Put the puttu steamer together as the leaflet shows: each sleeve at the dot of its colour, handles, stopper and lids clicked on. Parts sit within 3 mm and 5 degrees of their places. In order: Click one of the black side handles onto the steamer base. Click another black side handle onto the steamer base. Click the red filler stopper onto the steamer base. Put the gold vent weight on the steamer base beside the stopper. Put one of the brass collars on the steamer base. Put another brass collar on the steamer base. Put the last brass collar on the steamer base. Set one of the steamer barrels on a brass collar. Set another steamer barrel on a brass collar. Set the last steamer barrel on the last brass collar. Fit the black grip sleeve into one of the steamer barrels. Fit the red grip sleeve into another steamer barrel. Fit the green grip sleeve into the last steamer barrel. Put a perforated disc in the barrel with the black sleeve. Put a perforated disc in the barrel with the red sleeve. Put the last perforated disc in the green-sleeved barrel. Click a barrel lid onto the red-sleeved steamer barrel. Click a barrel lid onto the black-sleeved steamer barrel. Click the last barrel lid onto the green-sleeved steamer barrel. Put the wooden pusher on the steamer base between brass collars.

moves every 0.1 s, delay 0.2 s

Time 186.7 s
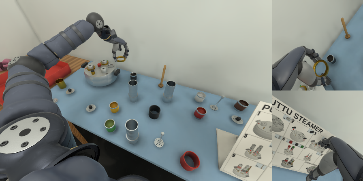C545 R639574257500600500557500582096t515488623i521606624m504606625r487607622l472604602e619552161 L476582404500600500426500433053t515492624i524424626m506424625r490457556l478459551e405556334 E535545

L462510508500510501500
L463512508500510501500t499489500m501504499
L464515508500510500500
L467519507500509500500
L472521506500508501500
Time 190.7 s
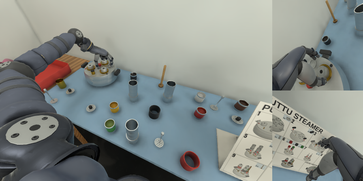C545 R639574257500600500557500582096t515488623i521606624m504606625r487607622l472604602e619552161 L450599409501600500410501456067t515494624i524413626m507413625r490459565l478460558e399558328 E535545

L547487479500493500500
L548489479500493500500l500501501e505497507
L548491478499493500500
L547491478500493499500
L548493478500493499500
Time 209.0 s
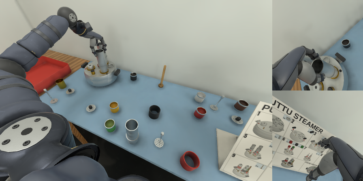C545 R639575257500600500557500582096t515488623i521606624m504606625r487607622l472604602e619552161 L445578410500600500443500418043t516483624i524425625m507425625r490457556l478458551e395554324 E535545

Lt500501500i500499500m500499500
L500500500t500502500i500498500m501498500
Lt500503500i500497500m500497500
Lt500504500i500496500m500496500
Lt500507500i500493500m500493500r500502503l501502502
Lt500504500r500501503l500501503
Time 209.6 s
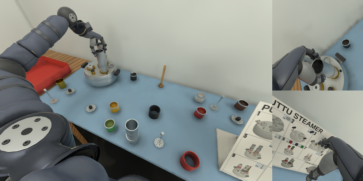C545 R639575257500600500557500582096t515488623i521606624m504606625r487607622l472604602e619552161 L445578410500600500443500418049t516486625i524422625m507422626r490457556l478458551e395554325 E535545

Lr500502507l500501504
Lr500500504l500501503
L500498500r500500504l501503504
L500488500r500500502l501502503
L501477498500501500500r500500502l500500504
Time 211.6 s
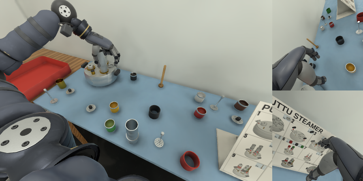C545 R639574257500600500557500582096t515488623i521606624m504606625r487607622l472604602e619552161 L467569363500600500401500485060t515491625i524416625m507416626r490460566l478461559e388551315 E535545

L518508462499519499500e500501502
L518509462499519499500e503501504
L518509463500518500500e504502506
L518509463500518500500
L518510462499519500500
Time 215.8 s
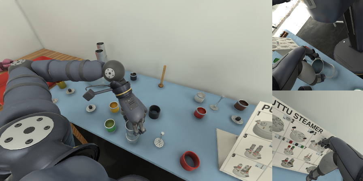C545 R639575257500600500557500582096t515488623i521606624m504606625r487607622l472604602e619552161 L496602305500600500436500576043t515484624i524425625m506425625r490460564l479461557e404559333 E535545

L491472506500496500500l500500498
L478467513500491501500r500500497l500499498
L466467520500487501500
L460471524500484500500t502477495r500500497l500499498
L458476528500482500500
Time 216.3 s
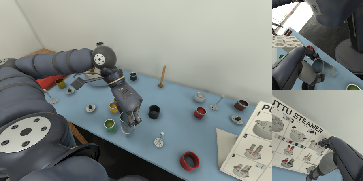C545 R639575257500600500557500582096t515488623i521606624m504606625r487607622l472604602e619552161 L489590309500600500429500570043t515484625i524426626m506426625r491460560l479460554e399556328 E535545

L459480531500481501500
L460482533500481501500r499499499l500499498e479496460
L461484534500481500500
L462486535500481500500
L464487536500481501500r500499499
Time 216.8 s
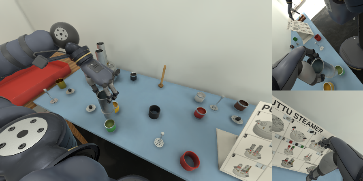C545 R639575257500600500557500582096t515488623i521606624m504606625r487607622l472604602e619552161 L468578325501600500409501542043t515484625i524426626m506426625r490460558l478459552e381550303 E535545

L466487537500481501500
L468488539500481501500
L469489540500480501500r500498499
L471490541501480501500
L473491542501481501500e502500507
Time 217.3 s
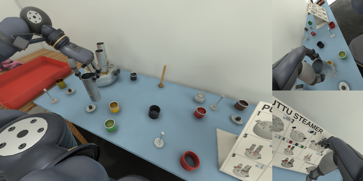C545 R639574257500600500557500582096t515488623i521606624m504606625r487607622l472604602e619552161 L449571345501600500400501508043t515484625i524426626m506426625r490459557l478458551e378548293 E535545

L475492543500481501500e504502513
L476492544500481500500
L478493545501481500500
L480494547501481501500
L482494548501481501500
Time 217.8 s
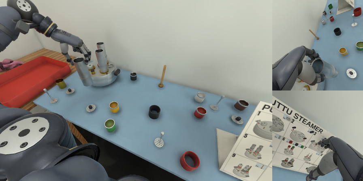C545 R639574257500600500557500582096t515488623i521606624m504606625r487607622l472604602e619552161 L434566367501600499404501472043t515484625i524426626m506426625r490457556l478458551e379548297 E535545

L484495549501480501500
L486496550500480501500
L487498551500481501500
L489500553501481501500
L491502553501481501500
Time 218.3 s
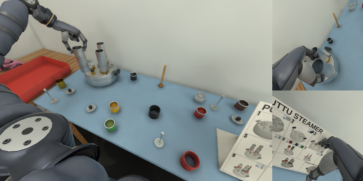C545 R639574257500600500557500582096t515488623i521606624m504606625r487607622l472604602e619552161 L424564393500600499420500440043t515484625i524426626m506426625r490457556l478458551e386549311 E535545

L493505552501482501500
L496511541501486501500
L499517524501492501500
L500515509501496501500
L501507502
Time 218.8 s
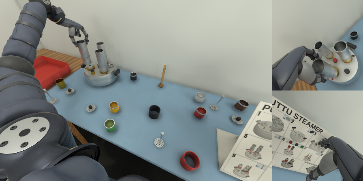C545 R639574257500600500557500582096t515488623i521606624m504606625r487607622l472604602e619552161 L419567417500600499442499419043t515484625i524426626m506426625r490457556l478458551e400554329 E535545

hold
hold
hold
hold
hold
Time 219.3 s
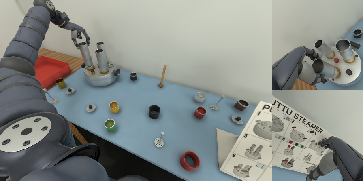C545 R639574257500600500557500582096t515488623i521606624m504606625r487607622l472604602e619552161 L420571419500600500443500418043t515484625i524426626m506426625r490457556l478458551e400555329 E535545

L500502500501500499500
L501504501
L500505502500500499500
L501504501
L501505500
L500505500
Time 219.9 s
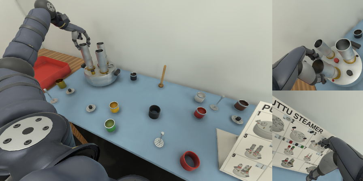C545 R639574257500600500557500582096t515488623i521606624m504606625r487607622l472604602e619552161 L420572420501600500443501418043t515484625i524426626m506426625r490457556l478458551e400555329 E535545

L499505500
L500505500
L500505499
L500505499
L500504500
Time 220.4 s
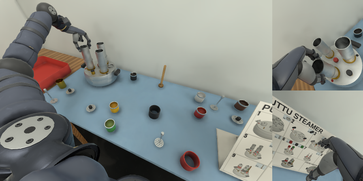C545 R639574257500600500557500582096t515488623i521606624m504606625r487607622l472604602e619552161 L420575420501600500443501418043t515484625i524426626m506426625r490457556l478458551e399555328 E535545

Lt503477495i498512497
hold
hold
L500500500t501487498i499507499m500506499
Lt499499500i500501500m500501500
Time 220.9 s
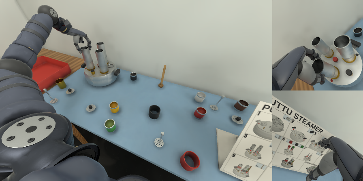C545 R639574257500600500557500582096t515488623i521606624m504606625r487607622l472604602e619552161 L420577420501600500443501418043t516484625i524426625m506426625r490457556l478458551e398555327 E535545

Lt499501500i500499500m500498500
Lt499502500i500497500m500497500
Lt500503500i500496500m500496500
Lt500506500i500492500m500493500r500501502l500501501
Lt500506500i500492500m500493500r500502504l500501504
Lt500503500i500495500r500501503l500501503
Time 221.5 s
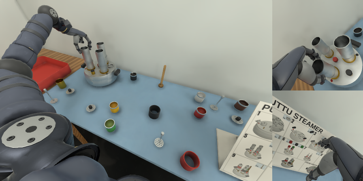C545 R639574257500600500557500582096t515488623i521606624m504606625r487607622l472604602e619552161 L420577420501600500443501418049t515487625i524423626m506423626r490457556l478458551e398555327 E535545

L500500499r500501506l501501505
Lt500499500r500501505l500500503
L500495500r500500504l500500503
L500485500r500500502l500500502e504497505
L501478500r500500502e507495508
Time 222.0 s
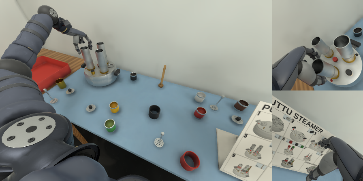C545 R639574257500600500557500582096t515488623i521606624m504606625r487607622l472604602e619552161 L420577420501600500443501418061t515492625i524416626m506416626r490459563l478460556e398555327 E535545

L500477500e508495509
L500483500l501500501e507497508
L500491500e504498504
Ll500501501e501499502
Ll500501501
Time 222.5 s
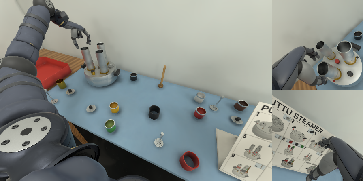C545 R639575257500600500557500582096t515488623i521606624m504606625r487607622l472604602e619552161 L420569420501600500443501418060t515491625i524416626m506416626r490459566l478460558e401554331 E535545

hold
Li500499500m500499500
Lt500504500i499494501m500496500r500501504
Lt500512501i498489501m499490501r499501521l502504510
Lt500518499i498483499m498483500r497477549l500493535
Lt500517498i498485498m498482500r496447551l495462547
Lm499487499r498435532l491434531
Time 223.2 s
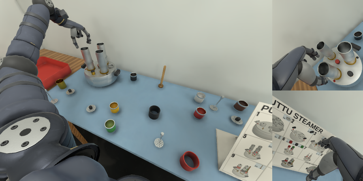C545 R639575257500600500557500582096t515488623i521606624m504606625r487607622l472604602e619552161 L420568420501600500443501418070t515496625i523409627m506412626r490461572l479462562e401554331 E535545

Lr500459508l493447510
Lr501479498l498471495
Lr500492499l500490495
Ll500494497
Lr500498500l500497498
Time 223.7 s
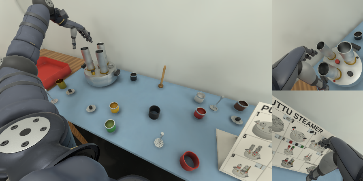C545 R639575257500600500557500582096t515488623i521606624m504606625r487607622l472604602e619552161 L420568420501600500443501418096t515512623i521396625m504394626r488399622l472402605e402554331 E535545

hold
hold
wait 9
L505492495500502500500t500490502i500506501m500506500r500506500l500505503
L513486490500503500500i500512501m500512500r500512500
L524488481500505500500t500492501i500510500m500512500r500511500
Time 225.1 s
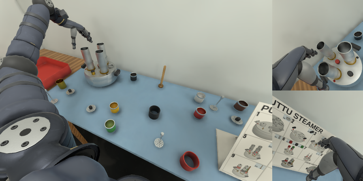C545 R639575257500600500557500582096t515488623i521606624m504606625r487607622l472604602e619552161 L420568420501600500443501418096t515512623i521396625m504393625r487393622l473399604e401554331 E535545

L534495473500507500500t500496500i500506499m500505500r500504500l500503501
L539502468500509500500t500497500i500499499m500505500r500504500
L541507467500509499500t500496500i500500499r500504500
L541511468499509499500t500499500m499500500l500501501
L541513468499509499500t500492501i500505500m500501500
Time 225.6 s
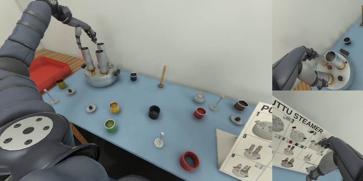C545 R639575257500600500557500582096t515488623i521606624m504606625r487607622l472604602e619552161 L434565409500600501435501424079t515501625i521408626m504405625r487404622l473405607e396554326 E535545

L541514468499509499500t500499500i500501501m500501500
L541515468500509500500t500492501i500504501m500504500e495501494
L540516468500509500500t500502499i500498500m500501500
L540517469500509499500t500499500i500501500
L539517469499509499500t500504499i500497500
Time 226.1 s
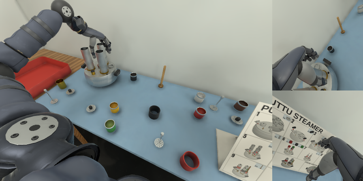C545 R639575257500600500557500582096t515488623i521606624m504606625r487607622l472604602e619552161 L456571392500600500423500436071t515496625i521411626m504409625r488408622l473406607e391552319 E535545

L539518469499508500500i500498500m500499500
L539518469500508500500
L539519470500509499500
L539519470500509499500e510507513
L539520470500508500500e512507515
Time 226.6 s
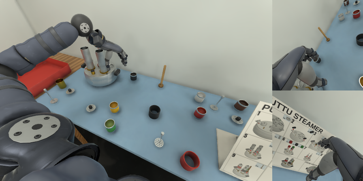C545 R639574257500600500557500582096t515488623i521606624m504606625r487607622l472604602e619552161 L477580375500600500414500449074t515498624i521409626m504409625r488408622l473406608e392553321 E535545

L538520470500508500500e515508517
L538521470500508500500
L538522471500508500500
L537523471500508500500
L537524471500508499500
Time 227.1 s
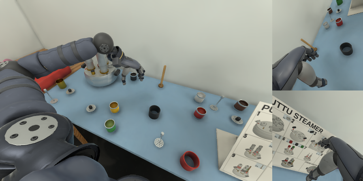C545 R639575257500600500557500582096t515488623i521606624m504606625r487607622l472604602e619552161 L498591359500600500407500463074t515498624i521409626m504409625r488408622l473406608e400558329 E535545

L536525471500508499500
L534526473500508500500
L531526476500507500500e527518513
L522523482500505500500e520511509
L513518489500503500500e512510504
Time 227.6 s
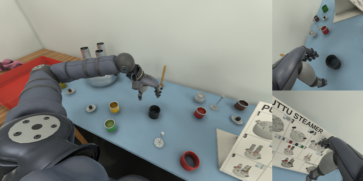C545 R639575257500600500557500582096t515488623i521606624m504606625r487607622l472604602e619552161 L518605343500600500403500478074t515498624i521409626m504409625r488408622l473406608e415569339 E535545

L505510495e505507501
L501504499
hold
hold
L500507501
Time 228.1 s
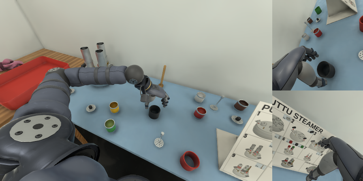C545 R639575257500600500557500582096t515488623i521606624m504606625r487607622l472604602e619552161 L524612338500600500402500483074t515498624i521409626m504409625r488408622l473406608e421573341 E535545

L500514502
L500518502
L500519501
L500517500
L500513499
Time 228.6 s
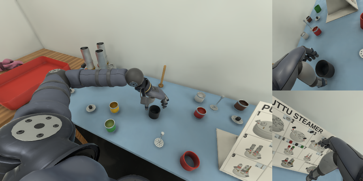C545 R639575257500600500557500582096t515488623i521606624m504606625r487607622l472604602e619552161 L524617338500600500402500483074t515498624i521409626m504409625r488408622l473406608e421575341 E535545

L500507500
L500502500
hold
hold
Lt500495500i500503500m500505500r500504500l500504501
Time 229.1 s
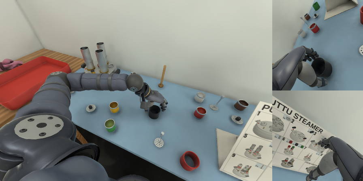C545 R639575257500600500557500582096t515488623i521606624m504606625r487607622l472604602e619552161 L524623338500600500402500483074t515498624i521409626m504409625r488408622l473406608e420577340 E535545

hold
Lt500495500i500503500m500505500r500504500l500505501
Lt500495500i500503500m500505500r500505500l500507501
Lt500495500i500503500m500505500r500505500l500507501
Li500503500m500505500r500505500l500506500
Lt500496500i500503500m500505500r500505500l500504500
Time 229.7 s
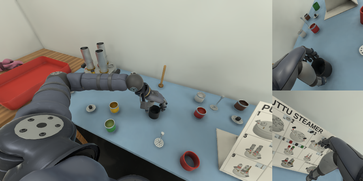C545 R639575257500600500557500582096t515488623i521606624m504606625r487607622l472604602e619552161 L524623338500600500402500483064t515492624i521412626m504414625r488413622l473413609e420577340 E535545

Lt500496500i500504500m500505500r500505500l500504500
Lt500501500m500501500r500505500l500504500
Li500504500r500505500l500504500
Li500504500r500505500l500504500
Li500504500r500505500l500504500
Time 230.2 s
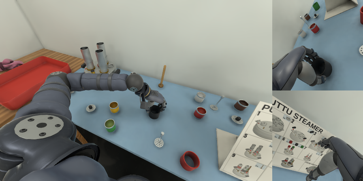C545 R639575257500600500557500582096t515488623i521606624m504606625r487607622l472604602e619552161 L524623338500600500402500483055t515489624i521417626m504420626r488421622l473421609e420577340 E535545

Lt500498500i500500499m500501500r500501500l500499500
Lt500490499i500503499m500503499r500499500
Lt501484499i500506499m500504499
Lt501481498i500509499m500505499
L500494500500499500500t501483498
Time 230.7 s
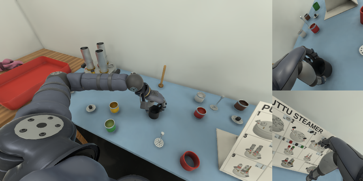C545 R639575257500600500557500582096t515488623i521606624m504606625r487607622l472604602e619552161 L524623338500600500402500483055t515489624i521419625m504420625r488426622l473424609e420577340 E535545

L499483501t501482498i500512499m500508499r500502500l500502500
L493473507500498500500
L483467515500495500500
L475466521500493500500i499511499
L471466525500492500500
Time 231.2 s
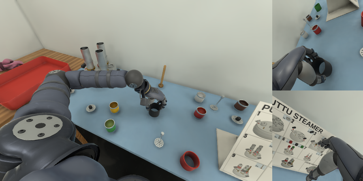C545 R639575257500600500557500582096t515488623i521606624m504606625r487607622l472604602e619552161 L523617340500600500402500481052t515487624i521420625m504421626r488426622l473424609e419574340 E535545

L469468528500492500500
L468470529500491500500
L468470529500491500500
L467471529500491500500
L467471529500490500500
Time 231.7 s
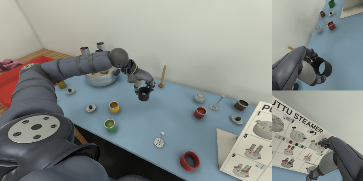C545 R639575257500600500557500582096t515488623i521606624m504606625r487607622l472604602e619552161 L508599353501600500406501466052t515487624i521420625m504421626r488427622l473425609e407563334 E535545

L467472530500490500500
L466473530500491501500
L466473530500491501500
L466474530500490500500
L466475531500490500500
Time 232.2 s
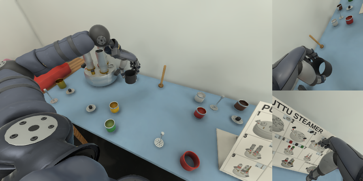C545 R639575257500600500557500582096t515488623i521606624m504606625r487607622l472604602e619552161 L490584369501600500413501451052t515487624i521420625m504421626r488427622l473425609e398557327 E535545

L466475531500490500500
L466475531500490500500
L465476531500490501500
L465477531500490501500
L465478531500490500500e506498507
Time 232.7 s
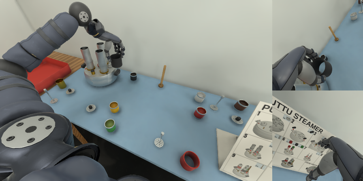C545 R639575257500600500557500582096t515488623i521606624m504606625r487607622l472604602e619552161 L472570386501600500424501435052t515487624i521420625m504421626r488427622l473425609e396554325 E535545

Re500499499 L464479532500490500500e508496508
L465483532500490501500
L466488531501490501500
L473498524501492501500t500482497
L485510513
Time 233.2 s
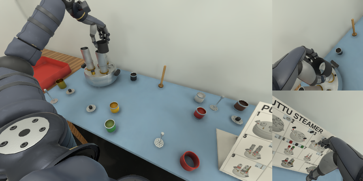C545 R639575257500600500557500582096t515488623i521606624m504606625r487607622l472604602e619552161 L452559403501600499437500422052t515487624i521420625m504421626r488427622l473425609e400554329 E535545

L495514505500498501500
hold
hold
L500500499501500500500
hold
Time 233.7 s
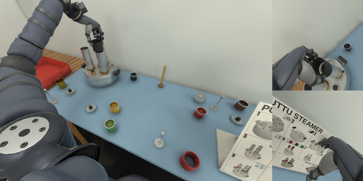C545 R639575257500600500557500582096t515488623i521606624m504606625r487607622l472604602e619552161 L445562410500600499444500417052t515487624i521420625m504421626r488427622l473425609e401554330 E535545

hold
L501501501
L502503501
L502505501500501500500
L501505501
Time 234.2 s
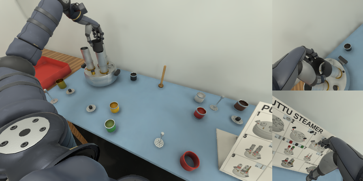C545 R639575257500600500557500582096t515488623i521606624m504606625r487607622l472604602e619552161 L445562410500600500444500417052t515487624i521420625m504421626r488427622l473425609e400554330 E535545

L500505501
L500505500
L500505499
hold
hold
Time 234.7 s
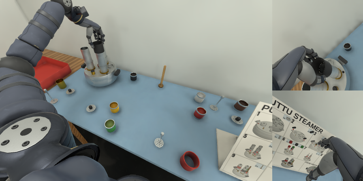C545 R639575257500600500557500582096t515488623i521606624m504606625r487607622l472604602e619552161 L445565410500600500443500418052t515487624i521420625m504421626r488427622l473425609e400554329 E535545

L500501500
L500510501501500501500
L501520501
L500528500
L500532500
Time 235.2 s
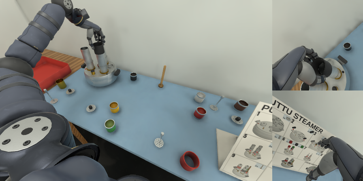C545 R639575257500600500557500582096t515488623i521606624m504606625r487607622l472604602e619552161 L445567410500600501443500418052t515487624i521420625m504421626r488427622l473425609e399555328 E535545

L499531500
L500527500
L500520500
L500513500
L500506500
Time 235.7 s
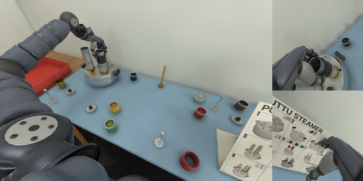C545 R639575257500600500557500582096t515488623i521606624m504606625r487607622l472604602e619552161 L445583410499600501443500418052t515487624i521420625m504421626r488427622l473425609e394555323 E535545

L500502500
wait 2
Lt500491499i500505499m500504499
Lt500501500i500501500m500501500
Lt500501500i500498500m500498500r500498500l500498500
Lt500502500i500497500m500497500r500497500l500497500
Lt500503500i500496500m500496500r500495500l500495500
Lt500507500i500493500m500492500r500488500l500489500
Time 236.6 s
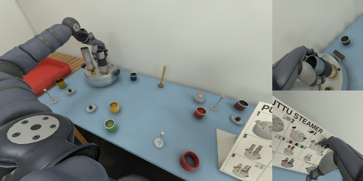C545 R639575257500600500557500582096t515488623i521606624m504606625r487607622l472604602e619552161 L445586410499600501443500418055t515489624i521419625m504420626r488427622l473425609e394555323 E535545

Lm500492500r500486500l500489500
Lt500504500m500495500
hold
Ll500498499
L500493500
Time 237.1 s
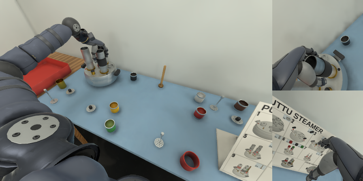C545 R639575257500600500557500582096t515488623i521606624m504606625r487607622l472604602e619552161 L445587410499600501443500418070t515496624i521411625m504411626r488412622l472411609e394555323 E535545

L500481500
L501468498l500497499
L504458495500502500500
L512463486500507500500
L524481471500513501500
